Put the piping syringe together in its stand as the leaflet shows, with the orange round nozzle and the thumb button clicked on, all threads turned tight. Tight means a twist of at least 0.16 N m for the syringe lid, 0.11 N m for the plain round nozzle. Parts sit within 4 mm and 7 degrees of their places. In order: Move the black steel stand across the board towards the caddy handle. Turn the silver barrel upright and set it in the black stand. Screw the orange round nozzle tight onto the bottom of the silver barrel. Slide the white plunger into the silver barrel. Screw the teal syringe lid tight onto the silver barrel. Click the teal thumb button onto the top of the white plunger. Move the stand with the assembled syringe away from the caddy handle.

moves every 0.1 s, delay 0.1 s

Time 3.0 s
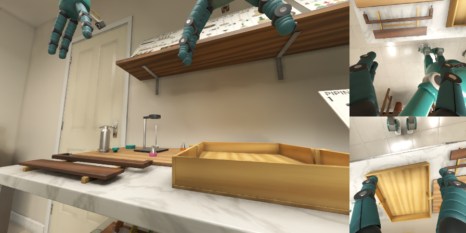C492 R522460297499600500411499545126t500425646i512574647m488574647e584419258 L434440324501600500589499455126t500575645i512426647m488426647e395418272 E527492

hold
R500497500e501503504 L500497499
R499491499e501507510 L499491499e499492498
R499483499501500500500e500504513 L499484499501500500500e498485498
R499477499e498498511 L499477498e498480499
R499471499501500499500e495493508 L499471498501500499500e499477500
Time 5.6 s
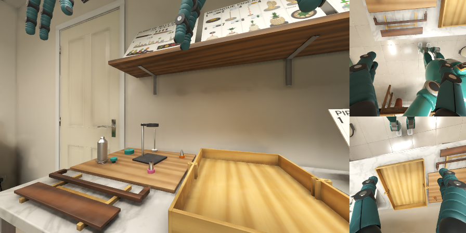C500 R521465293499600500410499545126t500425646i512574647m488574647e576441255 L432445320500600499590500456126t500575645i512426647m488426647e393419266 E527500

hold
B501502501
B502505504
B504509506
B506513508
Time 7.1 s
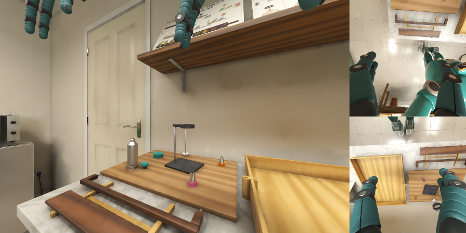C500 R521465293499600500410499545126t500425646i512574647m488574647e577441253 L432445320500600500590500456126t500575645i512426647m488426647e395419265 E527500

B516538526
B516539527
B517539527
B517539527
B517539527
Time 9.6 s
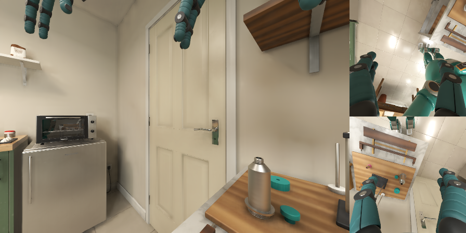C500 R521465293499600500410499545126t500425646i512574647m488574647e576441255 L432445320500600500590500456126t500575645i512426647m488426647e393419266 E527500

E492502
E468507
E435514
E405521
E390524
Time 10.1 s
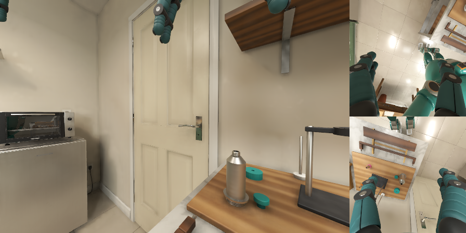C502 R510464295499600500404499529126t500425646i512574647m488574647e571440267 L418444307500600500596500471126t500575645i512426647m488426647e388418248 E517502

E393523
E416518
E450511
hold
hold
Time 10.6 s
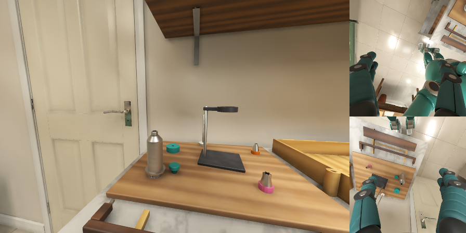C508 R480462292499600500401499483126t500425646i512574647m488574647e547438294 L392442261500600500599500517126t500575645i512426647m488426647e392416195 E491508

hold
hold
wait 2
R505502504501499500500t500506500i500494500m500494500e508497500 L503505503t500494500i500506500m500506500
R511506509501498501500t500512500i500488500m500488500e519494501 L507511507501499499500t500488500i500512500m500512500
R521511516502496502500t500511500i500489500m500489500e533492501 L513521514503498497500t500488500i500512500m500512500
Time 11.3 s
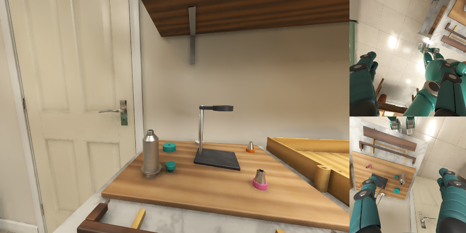C508 R480462292499600501402500481126t500427646i512572647m488572647e547437294 L392443260501600500598500518126t500574646i512428647m488428647e393416193 E490508

R531516524503494503500t500509499i500490499m500490499e545491500 L518530521507496495500t500490500i500511500m500511500
R539519530505492503500t500507500i500489500m500489500e554493498 L523537526513494493500t500493500i500511500m500511500
R544522533505491503500t500506500i500489500m500489500e554506500 L526542528517492492500t500495500i500511500m500511500
R545522534505491503500t500506500i500495500m500495500e551517501 L527543529521492493500t500495500i500511500m500511500
R545523535506491503500t500507500i500496500m500496500e549521499 L528542531525494494500t500494500i500511500m500511500
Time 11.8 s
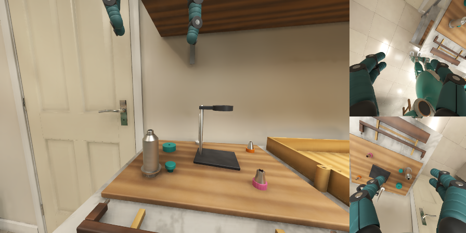C508 R497471306494600507405497470095t500442646i512554647m488554647e571436295 L403460273509598517596487526094t500558646i512447647m488447647e386424192 E490508

R544525535506492503500t500507500i500496500m500496500e547522496 L529543531526497496500t500492500i500510500m500510500e461562509
R544523535506492502500t500503501i500493500m500493500e544521493 L531543532526500499500t500492500i500504500m500504500
R545523536506491502500t500499500i500498500m500498500e542520490 L532541534527504501500t500491500i500504500m500504500e475558522
R545523535506491502500t500502500e539521488 L532540533526508502500t500491500e483552522
R545524535506491502500t500510500i500493500m500493500e535522487 L533540532525513503500t500496499i500507499m500507499e487555524
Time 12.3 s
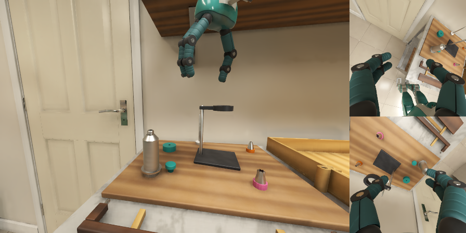C508 R521484326487598517411496454081t500448646i512547647m488547647e597447292 L419483291513579560594471518073t500547646i512458647m488458647e369451197 E490508

R544522534507492502500t500502500i500501500m500501500 L533540532525517503500t500501500i500501500m500501500
R541522532506493501500t500500499 L533541532524520503500t500496500i500503500m500503500
R535519528506493501500t500497499 L533542530524523503500t500498500i500498500m500498500
R526514521505495501500 L532542530524526501500
R517509513503497501500 L530541527523526500500
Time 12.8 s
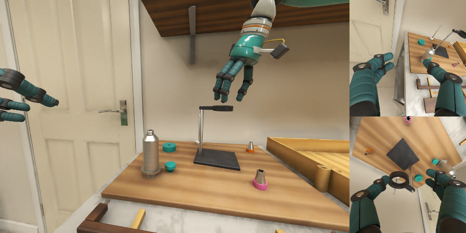C508 R543496344480595525420499441079t500452646i512547647m488547647e613457284 L439504309534547581594477473062t500541646i512462647m488462647e366486209 E490508

R508504506 L523533520517521499500
R503501502 L515523513511515499500
L511517509509511498500
L511516508508510498500
L511516509508510498500
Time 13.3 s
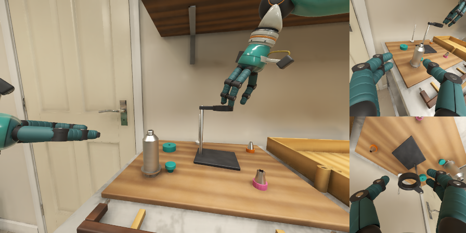C508 R548498347479594527421500438080t500451645i512548647m488548647e615458283 L453519318564523574577489437064t500541646i512460646m488460646e369496216 E490508

L512517511509512497500
L518521512511515495500
L521523509511516494500
L517519504508513495500
L510511502505508497500
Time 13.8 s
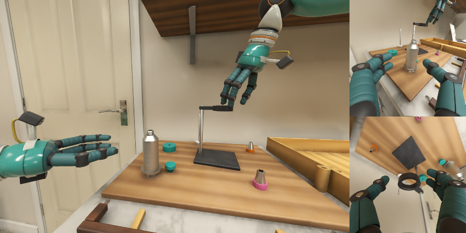C508 R548498347479594527421500439080t500451645i512548647m488548647e615458283 L462529323582505558558498418064t500541646i512460646m488460646e374491236 E490508

hold
hold
hold
hold
hold
R498501503499500499500
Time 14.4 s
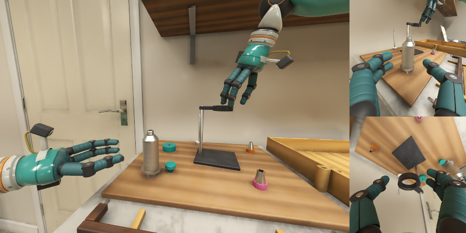C508 R548498347479594527421500439080t500451645i512548647m488548647e615458283 L465531323586500552552500414064t500541646i512460646m488460646e377493240 E490508

R495501506498499498500
R491502509496499496500
R489504512494500495500 L500500500
R489505513494500495500
R490506513494500495500t500505500i500496500m500496500
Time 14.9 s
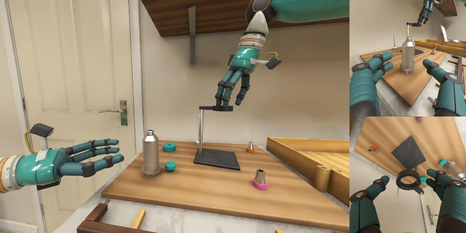C508 R545499351483596521422500438080t500451645i512548647m488548647e608459289 L465531323586500552552500414064t500541646i512460646m488460646e377493240 E490508

R492507510494500495500
R495507506495500496500i500495500m500495500
R498505503497500497500t500503500i500498500m500498500
R499502502t500512499i500491499m500491499
R499501501t500504500i500497500m500497500
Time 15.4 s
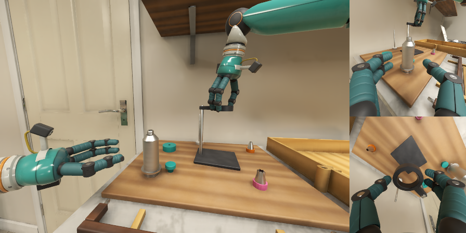C508 R541503355491599511422500438070t500456645i512544647m488544647e597460295 L465531323586500552552500414064t500541646i512460646m488460646e377493240 E490508

Rt500498500i500501500m500501500
Rt500494500i500503500
Rt500500501i500495500m500495500
Rt500501500i500495500m500495500
Rt500501500i500495500m500495500
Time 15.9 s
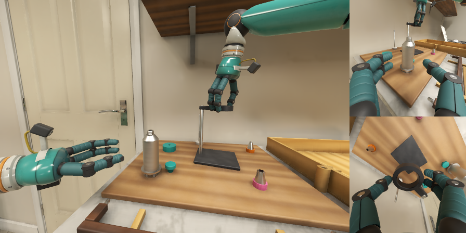C508 R541503356491599511422500438066t500458645i512541647m488541647e596460295 L465531323586500552552500414064t500541646i512460646m488460646e377493240 E490508

Rt500499500i500499500m500495500
Rm500495500
Rt500501500i500499500m500499500
Rt500514498i500490498m500491498
Rt500526494i500481496m500482496
Rt500532491i500475494m500475494
Rt500530491
Rt500531490i500473494m500473493
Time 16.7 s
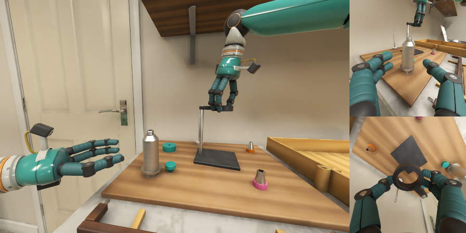C508 R541503356491599511422500438055t500464645i512536646m488535646e596460295 L465531323586500552552500414064t500541646i512460646m488460646e377493240 E490508

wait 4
R501499500
hold
hold
hold
R501497500
R501496500
R501493500
R501491500
R500489500
R499488499
R499490499500500500500
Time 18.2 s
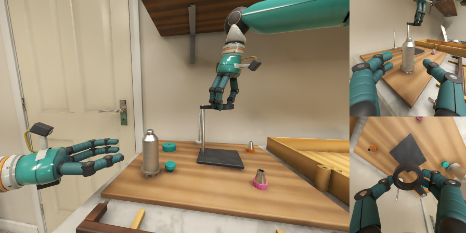C508 R541501356492599511422500438055t500464645i512536647m488535647e596459295 L465531323586500552552500414064t500541646i512460646m488460646e377493239 E490508

R499488499
hold
hold
hold
hold
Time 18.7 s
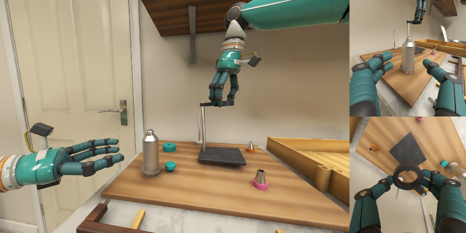C508 R541499356492599511422501438055t500464645i512536647m488535647e595458295 L465531323586500552552500414064t500541646i512460646m488460646e377493239 E490508

hold
R500496498
hold
R499496498500500501500
hold
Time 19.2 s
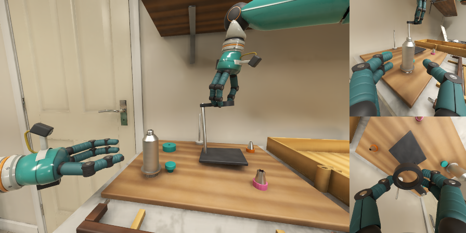C508 R541499355492599511422500438055t500464645i512536647m488535647e595458295 L465531323586500552552500414064t500541646i512460646m488460646e377493239 E490508

hold
hold
R498495497500501500500
R496495494
R492494490500502501500
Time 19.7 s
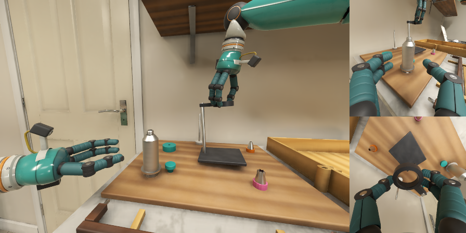C508 R540499355492599511421500439055t500464645i512536647m488535647e595458295 L465531323586500552552500414064t500541646i512460646m488460646e377493239 E490508

R489494487500504501500e502495498
R487494483500505501500e501495498 Le501497503
R486494479500505501500e502496498
R487494476500506500500e503496497
R488496475500507500500e504496498
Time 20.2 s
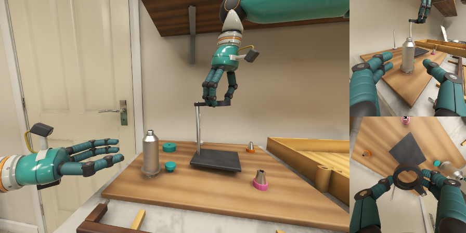C508 R534499346492599512417500445055t500464645i512536647m488535647e596457294 L465531323586500552552500414064t500541646i512460646m488460646e377492240 E490508

R490496474500507501500e505496497
R492497475499506501500e505497497
R494496478500505501500e504496497
R495500481500504500500e504498498
R498500486500503500500e503499498
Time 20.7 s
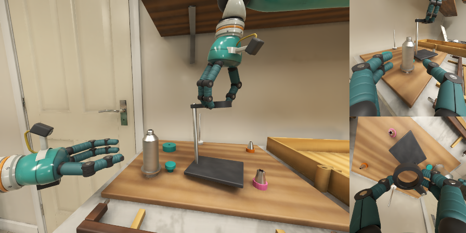C508 R530499334494599513411500455055t500464645i512536647m488535647e599455293 L465531323586500552552500414064t500541646i512460646m488460646e377492240 E490508

R500500490e504499497
R502500492e505500497
R503502493e505501498
R503500495e504500498
R503500496e505500497
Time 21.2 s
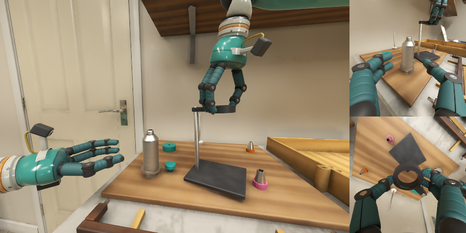C508 R530502329494599513410500457055t500464645i512536647m488535647e601456292 L465531323586500552552500414064t500541646i512460646m488460646e377492240 E490508

R502500497e503500498
Re502500499
hold
R499498499
R499498499500500500500
hold
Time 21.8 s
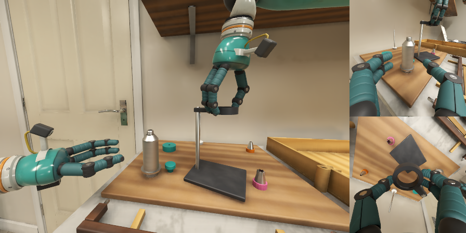C508 R531502328494599513410500457055t500463645i512535647m488535647e602456291 L465531323586500552552500414064t500541646i512460646m488460646e377492240 E490508

hold
Rt500526493i500478494m500478495 L503500501
R500499499t500522495i500481495m500481496 L506502503
Rt500519496i500483496m500484497 L510502505
R500499499t500518497i500485497m500485497 L515502508
R500499499t500517497i500486497m500486497 L520502511
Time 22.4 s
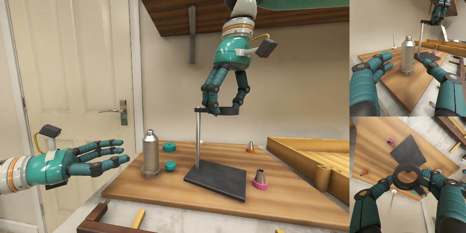C508 R531503328494599513410500457055t500462645i512535647m488534647e603457291 L468532325586500552552500414064t500541646i512460646m488460646e378494242 E490508

R500500499t500516497i500487497m500488497 L523501513
Rt500515497i500488497m500489498 L523500514
R500503500t500512498i500491498m500492499 L521500513t500496500i500504500m500504500
R500503500t500504500i500497500m500497500 L517500511t500495500i500505500m500505500
Rt500499500i500501500m500501500 L513500508t500495500i500505500m500505500
